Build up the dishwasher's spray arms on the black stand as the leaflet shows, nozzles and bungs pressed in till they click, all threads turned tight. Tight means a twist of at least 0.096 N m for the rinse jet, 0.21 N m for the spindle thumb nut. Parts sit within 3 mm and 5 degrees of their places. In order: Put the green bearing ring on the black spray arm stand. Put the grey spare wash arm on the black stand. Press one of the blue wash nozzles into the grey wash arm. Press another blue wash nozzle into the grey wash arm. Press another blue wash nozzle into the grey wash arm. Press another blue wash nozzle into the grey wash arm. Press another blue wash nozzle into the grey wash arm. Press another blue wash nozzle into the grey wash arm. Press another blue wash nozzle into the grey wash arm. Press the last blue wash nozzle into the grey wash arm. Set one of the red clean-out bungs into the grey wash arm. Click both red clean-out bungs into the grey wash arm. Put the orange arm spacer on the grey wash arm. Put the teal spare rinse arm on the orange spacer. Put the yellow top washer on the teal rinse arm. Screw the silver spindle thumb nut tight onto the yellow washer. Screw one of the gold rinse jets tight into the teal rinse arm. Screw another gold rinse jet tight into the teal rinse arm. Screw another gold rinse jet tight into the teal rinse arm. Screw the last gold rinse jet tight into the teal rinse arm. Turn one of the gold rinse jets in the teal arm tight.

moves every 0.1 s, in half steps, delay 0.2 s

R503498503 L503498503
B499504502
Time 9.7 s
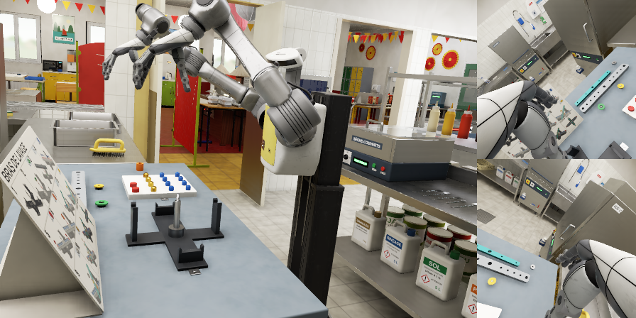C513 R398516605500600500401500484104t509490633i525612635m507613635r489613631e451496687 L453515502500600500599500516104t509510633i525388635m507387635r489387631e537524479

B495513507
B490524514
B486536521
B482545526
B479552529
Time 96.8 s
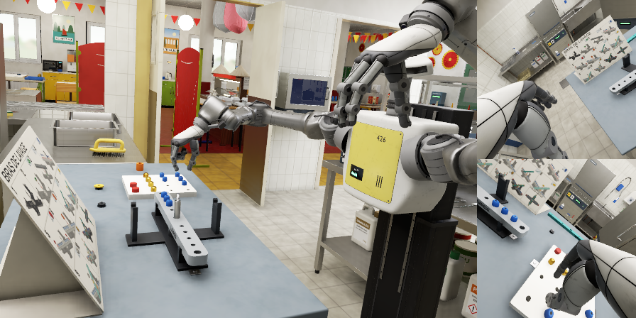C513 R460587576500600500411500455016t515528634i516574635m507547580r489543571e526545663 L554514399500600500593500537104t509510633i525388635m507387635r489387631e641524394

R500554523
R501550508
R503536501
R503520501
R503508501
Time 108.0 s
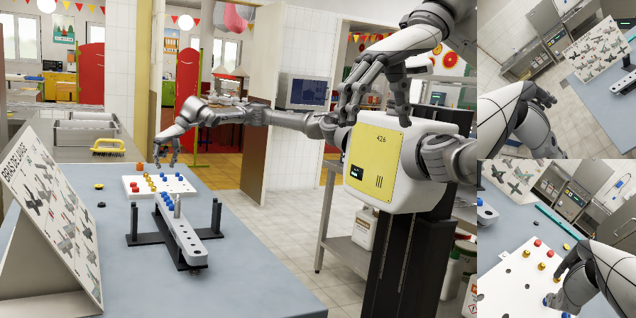C513 R442590587501600500411501454016t515528634i516574636m507547579r489544571e525545663 L554514400500600500593500537104t509510633i525388635m507387635r489387631e641524394

R500548506501500502500
R503534501
R503518501
R503506501
hold
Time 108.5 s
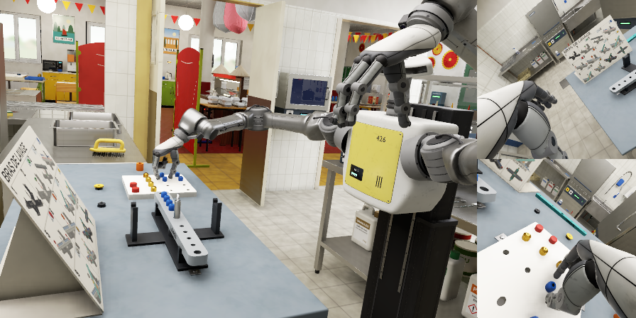C513 R441602591500600500411500454016t515528634i516574636m507547580r489544571e528550665 L554514399500600500593500537104t509510633i525388635m507387635r489387631e641524394

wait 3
R502498499
hold
R502498499
hold
hold
Rt500501500i500498500
R503498501500502500500t501505500i500495500
Ri500495500
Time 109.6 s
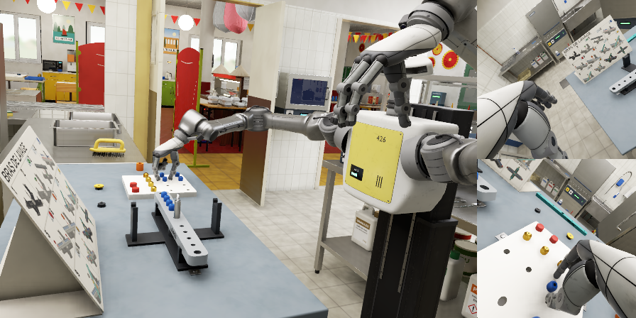C513 R441602591500600500411500454016t515528634i516574636m507547580r489544571e528550665 L554514399500600500593500537104t509510633i525388635m507387635r489387631e641524394

Rt501504500i500495500
Rt500503500i500495500
Rt500503500i500494500
Rt501504500i501494500
R502496499t500503499i501496498
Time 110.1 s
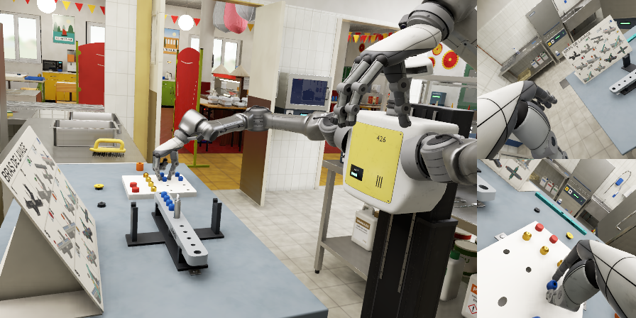C513 R441602591500600500411500455007t516533634i517567636m507547580r489544571e528550665 L554514399500600500593500537104t509510633i525388635m507387635r489387631e641524394

R502484499t501511497i502489496m500500498r500500498
R502468499t502519494i503482493m500500496r500500497
R504452492t502521492i503480492r500500497
R509444479t502521492i503480492m500500497r500500497
R515452454t502521493m500500497r500500497
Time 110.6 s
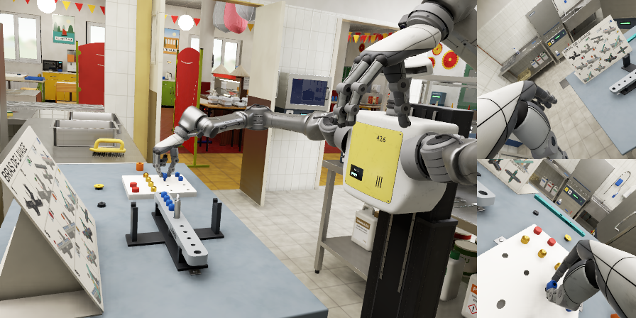C513 R441598591500600500411500455004t516535634i517564635m507547577r489544569e528549665 L554514399500600500593500537104t509510633i525388635m507387635r489387631e641524394

R520464428500498500500t502520493m500500497r500500497
R526472409500496500500t502521493m500500497r500500497
R528476400t502521493m500500497r500501497
R530476397500496500500t502521493m500500497r500501497e456506440
R531474396t502520493m500500497
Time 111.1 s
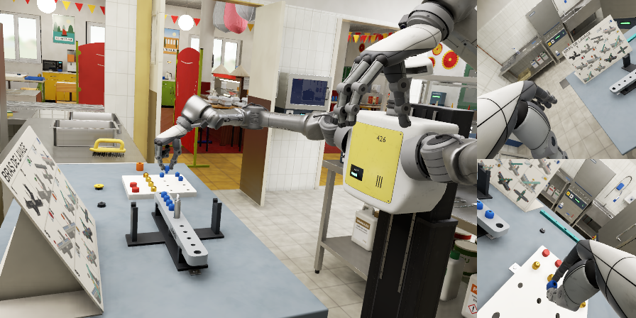C513 R446587573500600500411500454004t516536634i517564635m507547572r490544564e522548658 L554514399500600500593500537104t509510633i525388635m507387635r489387631e641524394

R530474397500498500500t502521493m500501497r500501498
R530476397500496500500t502521493
R528476400t502521493r499502499
R530476399498496501500t502520493
R530474397t502521493
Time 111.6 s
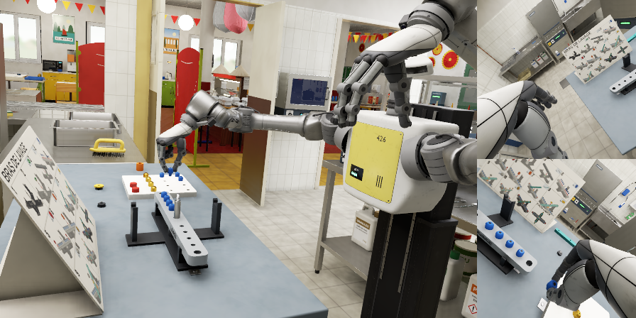C513 R454581544500600501413500451004t516536634i517564635m507548568r489546560e510550640 L554515399500600500593500537104t509510633i525388635m507387635r489387631e641524394

R530474399t502521493
R530476399500496500500t502521493e476486409
R530476399t502521493
R528474400t502521493
R528474400498498501500t502521492
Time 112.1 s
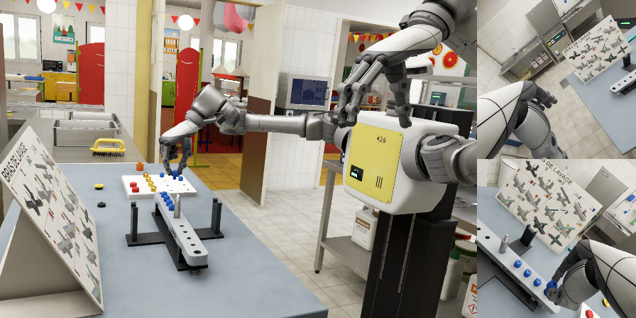C513 R462575515500600501414500449004t516536634i517564635m507548568r488547560e501548616 L554515399500600500593500537104t509510633i525388635m507387635r489387631e641524394

R530476399498496501500t502521492
R529480401498496501500t502521492
R527496408t502520493
R524516416499498503500t502520493e511498421
R522542428t502520493e513514431
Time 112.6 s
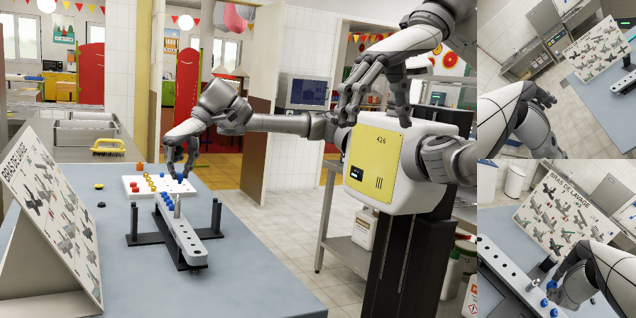C513 R469569486501600500415501447004t516536634i517564635m507548568r488547560e500545588 L554515399500600500593500537104t509510633i525388635m507387635r489387631e641525394

R519562442498498501500t502520493
R512570463t502520493
R505566485t502520493
R502548499t502520493
R501530504t502520493
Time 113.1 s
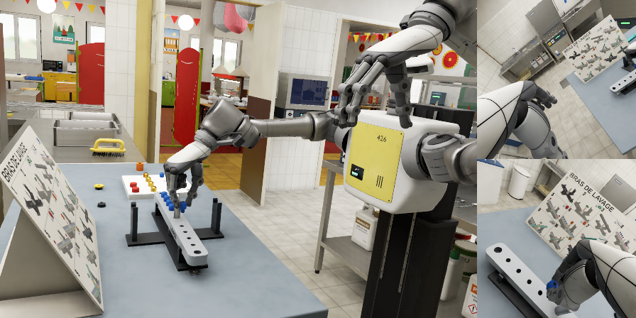C513 R474583470500600501416501445004t516536634i517564635m507548568r488547560e503549572 L554515399500600500593500537104t509510633i525388635m507387635r489387631e641524394

R501514504t502520493
Rt502520493
Rt502520493
Rt502520493
Rt502520493
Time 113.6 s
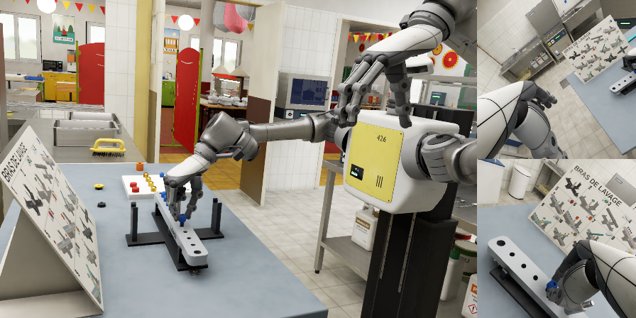C513 R474589470500600500416500445004t516536634i517564635m507548568r488547560e503555572 L555515399500600500593500537104t509510633i525388635m507387635r489387631e641524394

Rt502520493
R501498504t502521493
R500498506t502521493
Rt502521493
Rt502521492
Rt502521492
Rt502521492
Rt502520493
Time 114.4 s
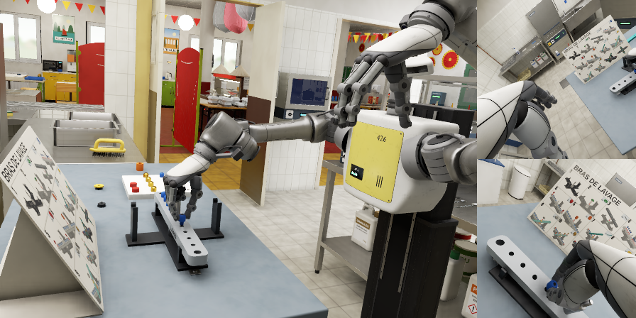C513 R474589470500600500416500445004t516536634i517564635m507548568r488547560e503555573 L554515399500600500593500537104t509510633i525388635m507387635r489387631e641524394

R501502502t502520493
R501506502t502520493
R501508502t502521493
R501506502t502521493
Rt502521493
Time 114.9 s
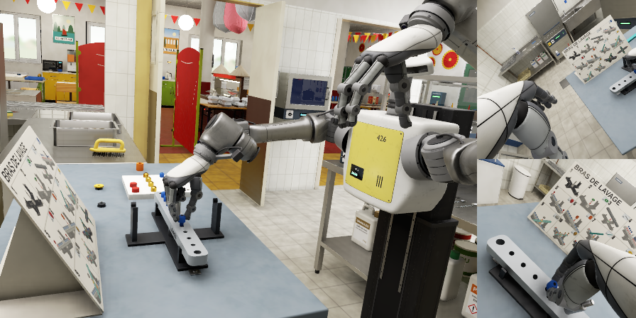C513 R473590470500600500416500445004t516536634i517564635m507548568r488547560e503555573 L554515399500600500593500537104t509510633i525388635m507387635r489387631e641524394

Rt502521493
Rt502521493
Rt502521493
R501504504t502521493
R501510504t502521493
R501514502t502521492
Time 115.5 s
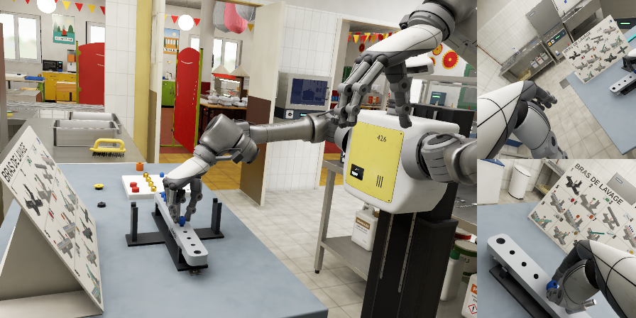C513 R474591470500600500416500445004t516535634i517563635m507548568r488547560e504556572 L554515399500600500593500537104t509510633i525388635m507387635r489387631e641524394

R501518502t502521493
R501518502t502521493
R499520503t502521493
R499516503t502521493
R501504502t502521493
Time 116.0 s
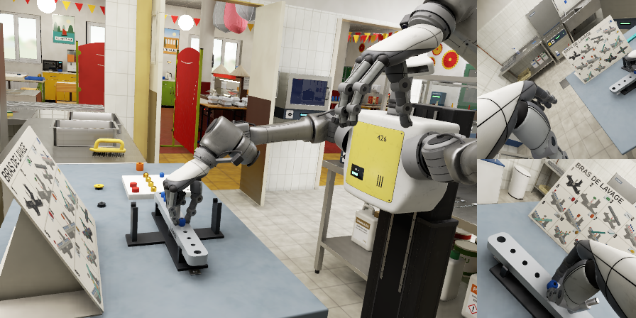C513 R474592470500600500416500445004t516536634i517564635m507548568r488547560e504557573 L555514399500600500593500537104t509510633i525388635m507387635r489387631e641524394

R501498502t502521493
Rt502521493
Rt502521493i503481493
Rt502521493
Rt502521493
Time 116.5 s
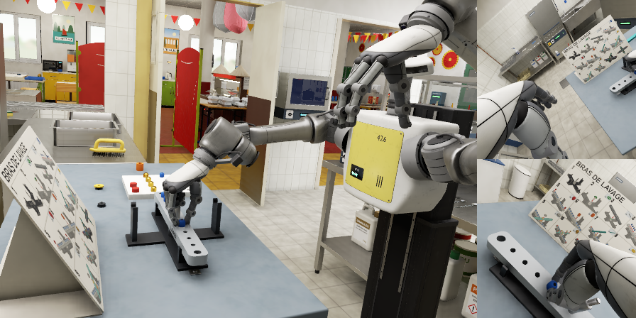C513 R473593470500600500416500445005t516535634i517563635m507548568r488547560e504557573 L554515399500600500593500537104t509510633i525388635m507387635r489387631e641524394

Rt501511497i502490497
Rt500501500i500500499
R501500502500502500500t500499500i500501500
hold
Rt500500499i500501500
R501498504t500500499
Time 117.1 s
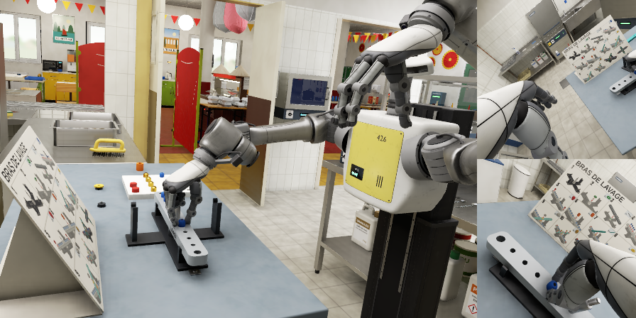C513 R473593470500600500416500446007t516533634i517565635m507548568r488547560e504557572 L554515399500600500593500537104t509510633i525388635m507387635r489387631e641524394

R501488504t499496500i499506500m500500501
R501472504t499493500i499510500m500500502r500498505e498482494
R501452508t499495500i499507500m500499507r500499505e496468500
R500432517t500499500m500499505r500499506
R497424537m499499507r501499506
R494428562m499500506
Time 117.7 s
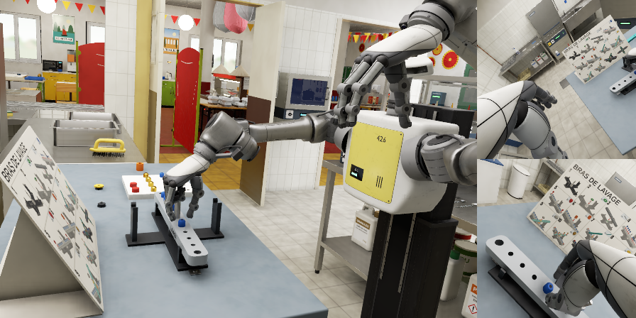C513 R473587470500600500416500446018t515527634i516574635m507548571r489545564e503553573 L554515399500600500593500537104t509510633i525388635m507387635r489387631e641524394

R490446581500502500500i500499500r500499503
R489472590r500499502
R487494597502502499500m500500501e492500582
R486506599m500500501e496504587
R486514604501502497500e502514591
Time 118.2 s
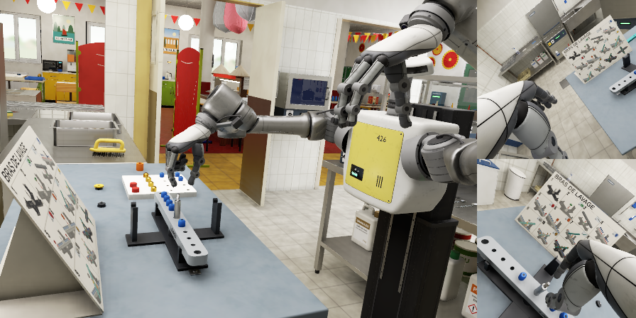C513 R471572487499600499415499447016t515528634i516574635m507547579r489544571e500547587 L554514399500600500593500537104t509510633i525388635m507387635r489387631e641524394

R486516606501504497500e507514593
R486516606e513508596
R486518604500502500500
R486516604500502500500
R486516606501502497500
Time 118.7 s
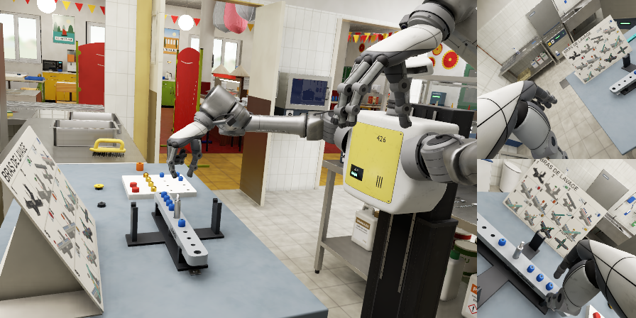C513 R467575515500600500414500449016t515528634i516574635m507547580r489543571e501549614 L554515399500600500593500537104t509510633i525388635m507387635r489387631e641524394

R488516603501502497500
R488516603500504500500
R487516601
R486516604502502499500e546484581
R486514604
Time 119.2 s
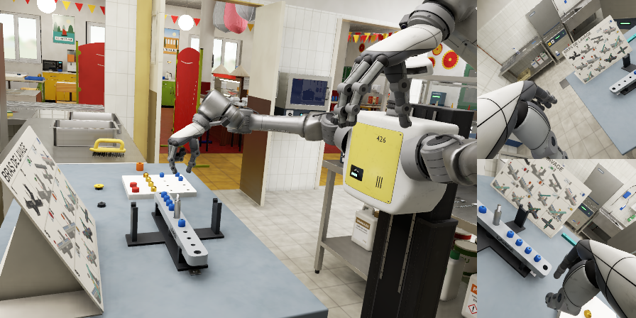C513 R463580543500600499413499451016t515528634i516574635m507547580r489543571e510550640 L554515399500600500593500537104t509510633i525388635m507387635r489387631e641524394

R487514601499502498500
R487516601500504500500
R488516603
R487516601500502500500
R488516599
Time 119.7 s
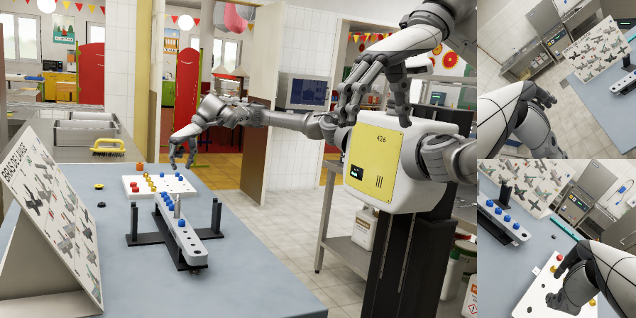C513 R459585571500600500412500453016t515528634i516574635m507547580r489543571e524545661 L554514399500600500593500537104t509510633i525388635m507387635r489387631e641524394

R489522585500502500500
R492530563
R497542537
R500550517
R500548506
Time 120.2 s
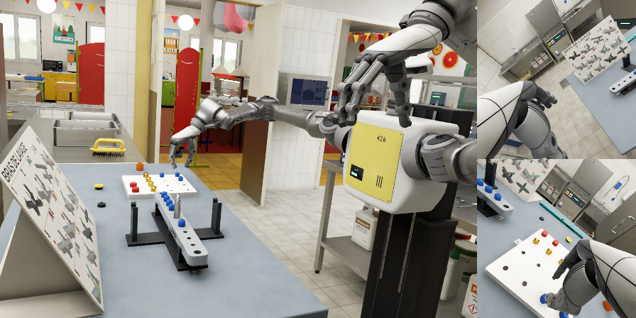C513 R456591595500600500411500454016t515528634i516574635m507547580r489543571e537539674 L554514400500600500593500537104t509510633i525388635m507387635r489387631e641524394

R501534502500502500500
R503518501
R504506500
hold
hold
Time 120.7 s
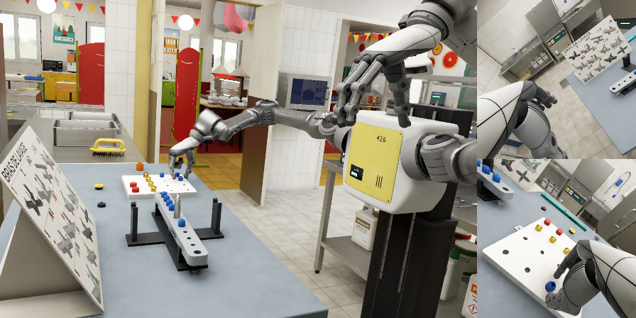C513 R455602597500600500411500455016t515528634i516574635m507547580r489543571e538543674 L554514399500600500593500537104t509510633i525388635m507387635r489387631e641524394

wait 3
R502498499
hold
R502500499
hold
hold
Ri500498500
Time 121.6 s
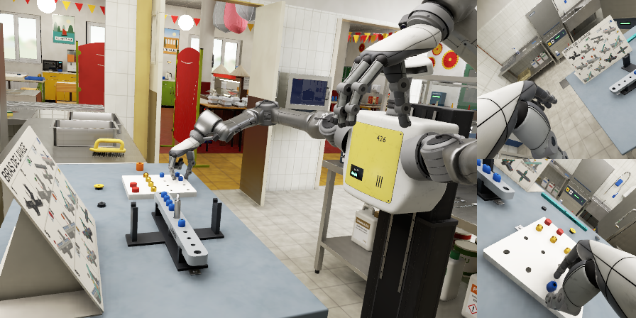C513 R455602597500600500411500455016t515528634i516574635m507547580r489543571e538544674 L554514399500600500593500537104t509510633i525388635m507387635r489387631e641524394

Rt500504500i500495500
hold
Ri500495500
Rt500503500i500495500
Rt500503500i500495500
Rt501503500i501495500
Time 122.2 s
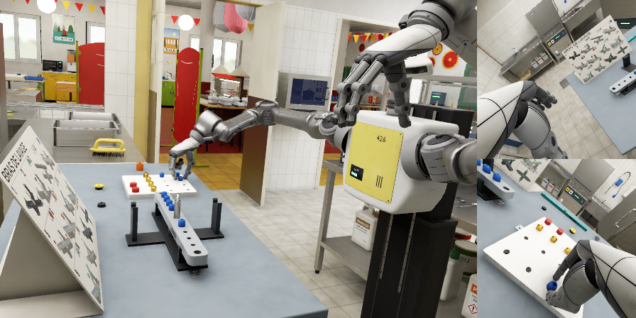C513 R455602597500600500411500455010t515532634i516568636m507547580r489543571e538544674 L554514399500600500593500537104t509510633i525388635m507387635r489387631e641524394

Rt501503500i501494500
Rt500506498i501493497m500500499r500500499
R503496501t501514495i502486494m500500497r500500497
R503484501t502521492i503480491m500500496
R502470499t502521493i503481493r500500497
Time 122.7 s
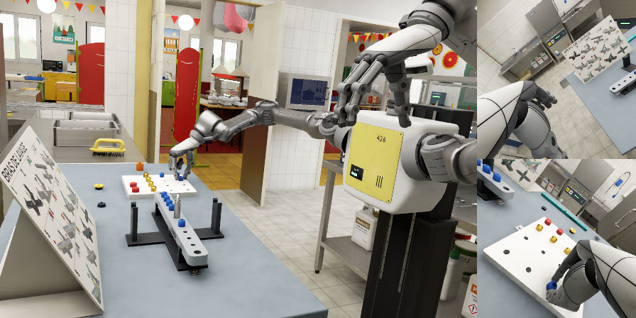C513 R455602597500600500411500455005t516534634i517563635m507547579r489543571e538544674 L554514399500600500593500537104t509510633i525388635m507387635r489387631e641524394

R504454492t502520494m500500497r500500497
R506446481t502519494m500500497r500500497e487480488
R510452458t502519493m500500497r500500497
R513464433t502519493m500500497r500501497
R514474413500498500500t502519493m500500497r500501497
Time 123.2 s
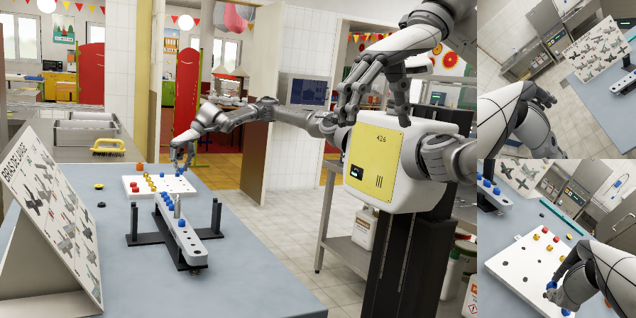C513 R456592593500600500411500455004t516535634i517563635m507547574r489543566e537540674 L554514400500600500593500537104t509510633i525388635m507387635r489387631e641524394

R516478402500496500500t502519494m500500497r500501497
R519480397500496500500t502519494i504480492m500500497r500501498
R519480397500496500500t502519494m500501497
R519478397500496500500t501519494r500502499
R519480397500496500500t502519494
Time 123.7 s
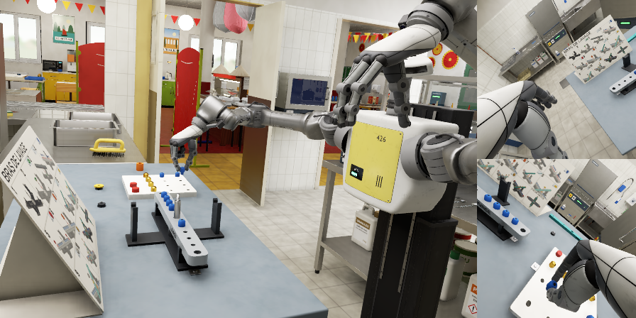C513 R460586568500600500412500453004t516535634i518563635m507548569r489545561e524546662 L554515399500600500593500537104t509510633i525388635m507387635r489387631e641524394

R520480399t502519494e449510415
R518480399500496500500t502519494e452504413 Le491504499
R520480399t502519493
R520482399498496501500t502519493
R517478397
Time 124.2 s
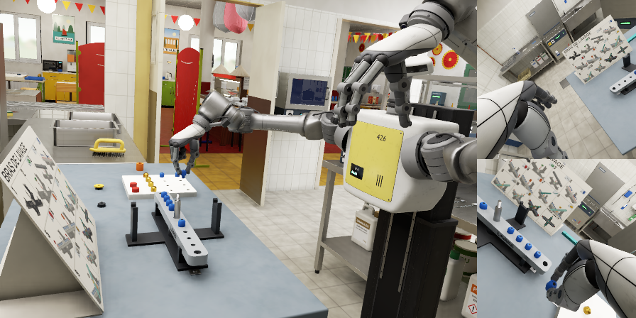C513 R465581539501600501414501450004t516535634i519563636m507549568r489547560e510550639 L554515399500600500593500537104t509510633i525388635m507387635r489387631e641524394

R518480401501496502500
R520478400
R520480399498496501500
R518482399e489484404
R518480399498498501500e495482401
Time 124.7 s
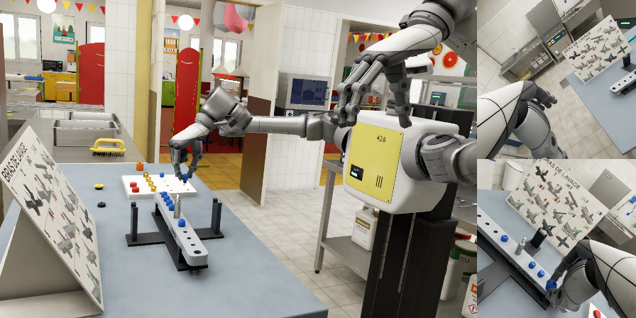C513 R469576513500600501415501447004t516536634i519563636m507549568r489547560e501550612 L554515399500600500593500537104t509510633i525388635m507387635r489387631e641524394

R518482401498496501500e500486397
R518490401e507494399
R516506402499496503500e512496408
R518524406
R515536415496498501500
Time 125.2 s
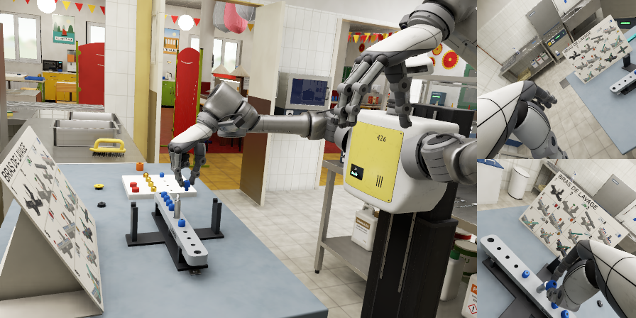C513 R474572482501600501417501445004t516536634i519563636m507549568r489547560e500546585 L554515399500600500593500537104t509510633i525388635m507387635r489387631e641524394

R511542427496498501500
R508548452
R506548476
R502540495
R501528502t505519494
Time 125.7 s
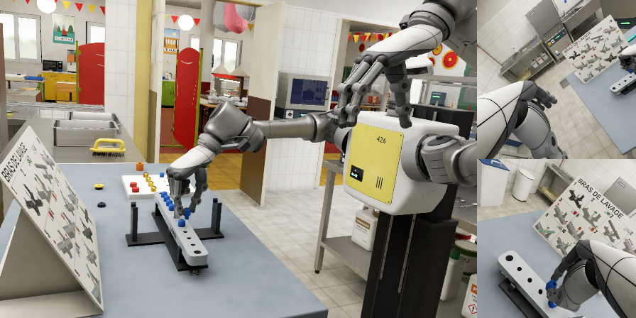C513 R477583462500600501418501443004t516536634i519563636m507549568r489547560e505549565 L554515399500600500593500537104t509510633i525388635m507387635r489387631e640525394

R501514504t505519494
Rt505519494
Rt505519494
Rt506519493
Rt506519493
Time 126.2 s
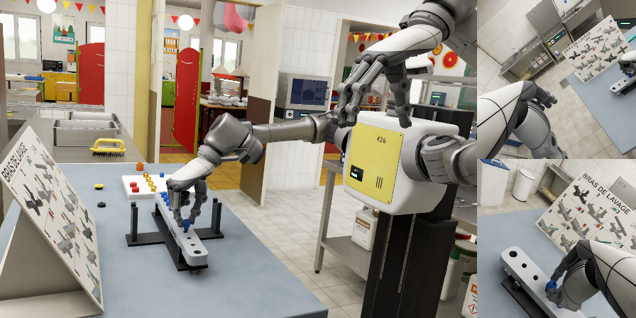C513 R477589461500600500418500443004t516536634i519563636m507549568r489547560e506554565 L554515399500600500593500537104t509510633i525388635m507387635r489387631e640525394

Rt506519493
R500498504t506519494
R500498506t506519494
Rt506519494
Rt507519493
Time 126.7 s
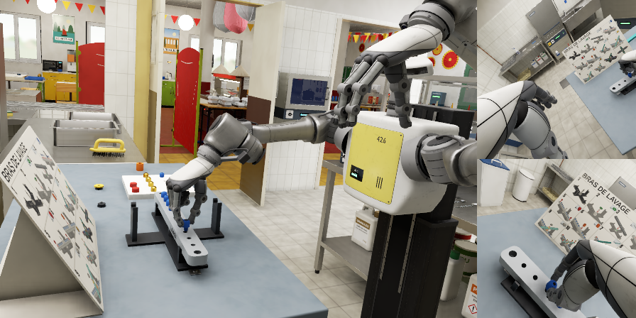C513 R477589462500600500418500443004t516536634i519563636m507549568r489547560e505554565 L554515399500600500593500537104t509510633i525388635m507387635r489387631e640525394

Rt507519493
Rt507519493
R501500502t507519494
R499502503t507519494
R500504504t507519494
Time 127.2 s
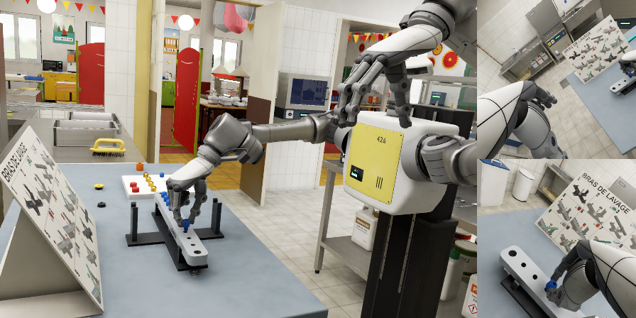C513 R477589462500600500418500443004t516536633i519564636m507549568r489547560e505554565 L554515399500600500593500537104t509510633i525388635m507387635r489387631e640525394

R501508504t508519493
R501506502t508519493
R501502502t508519493
Rt508519494
Rt508519494
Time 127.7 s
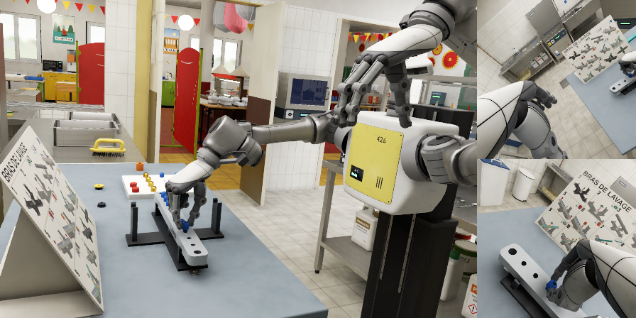C513 R477591462500600500418500443004t516536633i519563636m507549568r489547560e506555565 L554514399500600500593500537104t509510633i525388635m507387635r489387631e640525394

Rt509519494
R501502502t509519494
R501508502t509519493
R501514502t509519493
R501516502t509519493
R501518504t509519494
R501520504t509519494i501480492
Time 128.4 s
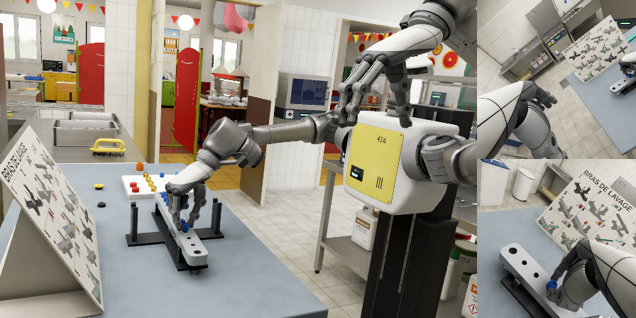C513 R476592462500600500418500443004t516536633i519563636m507549568r489547560e506556565 L555514399500600500593500537104t509510633i525388635m507387635r489387631e640525394

R501514502t510519494
R501502502t510519493i502481492
R501498504t510520493i503482493
R501498504t510519493
Rt510519494
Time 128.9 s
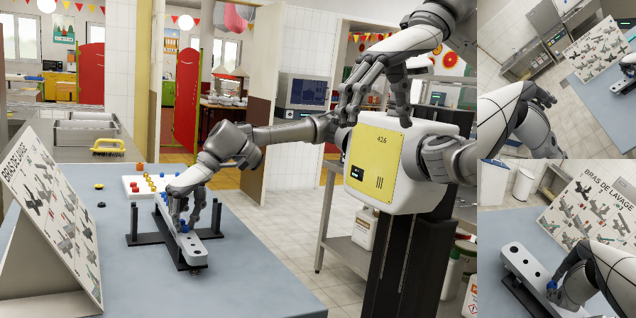C513 R477593462500600500418500443004t516535633i517563635m507549568r489547560e506557565 L555515399500600500593500537104t509510633i525388635m507387635r489387631e640525394

Rt510519494
Rt510519494
Rt505510497i501491497
Rt500500499i500499500
Rt500499500i500501500
hold
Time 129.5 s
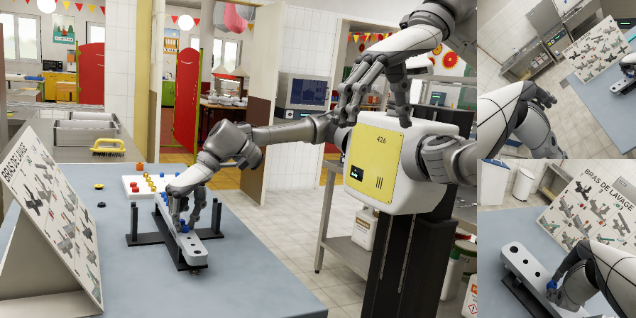C513 R477593462500600500418500443005t516535633i517564635m507549568r489547560e506557565 L554515399500600500593500537104t509510633i525388635m507387635r489387631e640525394

Rt500499500i500501500
hold
R501488504t499496500i499505500m500500501
R501470504t499494500i499510499m500501504r500498505e499478492
R498452511t499495501i499508500m500499507r500497507e496466500
R495440526t500498501i500503500m500499504r500497507
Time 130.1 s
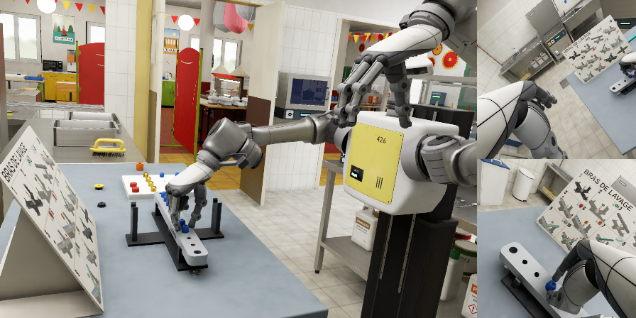C513 R477591462500600500418500443012t515531633i517569636m507549569r489547561e506556566 L554515399500600500593500537104t509510633i525388635m507387635r489387631e640525394

R490440547500502500500m500499506r500499505
R481444569m500499505r500500504
R476454588502502499500m500499504
R473464598m500500502
R474480602499504498500m500500502e487494584
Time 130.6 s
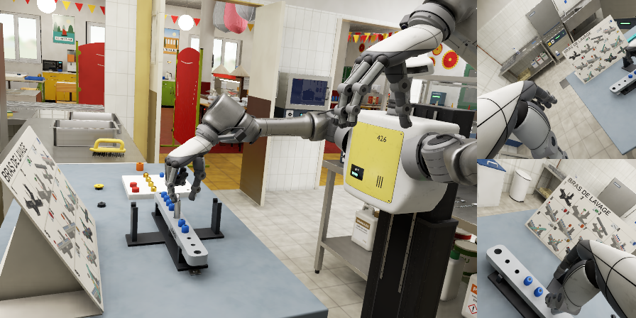C513 R473576474499600500417499444017t515527634i516574635m507547578r489543570e502548574 L554515399500600500593500537104t509510633i525388635m507387635r489387631e641524394

R473496604e491500591
R471508605502502499500
R471512605502502499500
R473514604
R473512604502504499500
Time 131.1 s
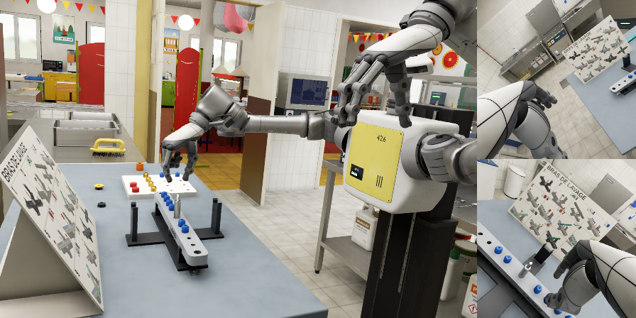C513 R465574501499600500416499446017t515527634i516574635m507546580r489544571e500548599 L554515399500600500593500537104t509510633i525388635m507387635r489387631e641524394

R473514604
R473514604499502498500
R471514605499504498500e525500584
R472512602e528496581
R472514602502502499500e531496578
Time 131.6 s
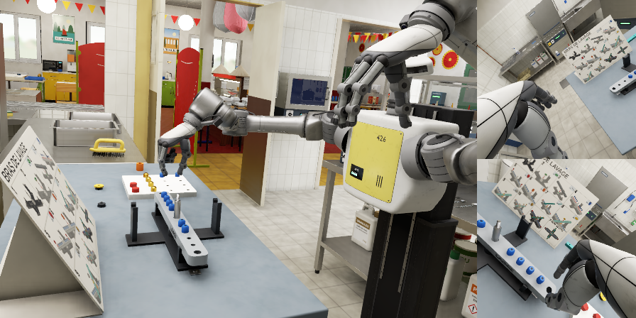C513 R458579529500600499414500448017t515527634i516574635m507546580r489544571e504551624 L554515399500600500593500537104t509510633i525388635m507387635r489387631e641524394

R472514602502504499500e534496573
R472512602500504500500e534490566
R473514604
R473514604500502500500
R472512602500504500500
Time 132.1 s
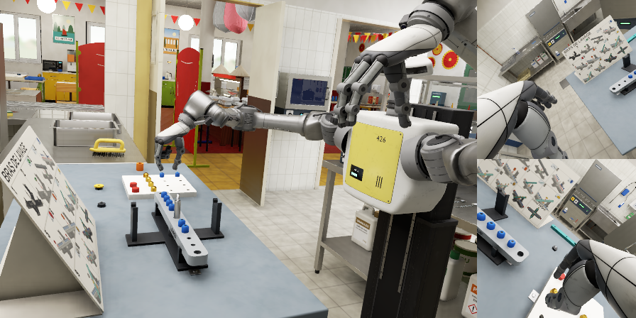C513 R449583557500600500413500451017t515527634i516574635m507546580r489544571e513549646 L554515399500600500593500537104t509510633i525388635m507387635r489387631e641524394

R474512602500504500500
R474512602
R473514600500502500500
R473514600500504500500
R477518588
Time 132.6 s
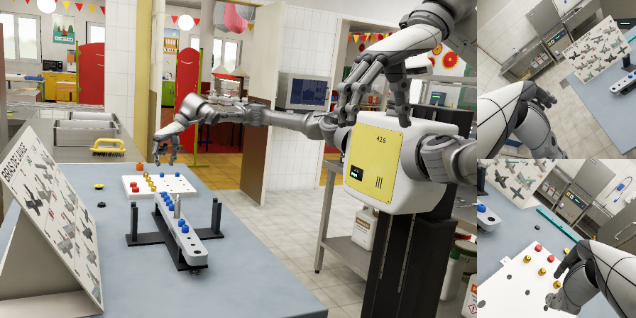C513 R442586583500600500412500453017t515527634i516574635m507546580r489544571e524546661 L554514399500600500593500537104t509510633i525388635m507387635r489387631e641525394

R482528567
R490540540
R497550520e501512502
R500548506
R503534501
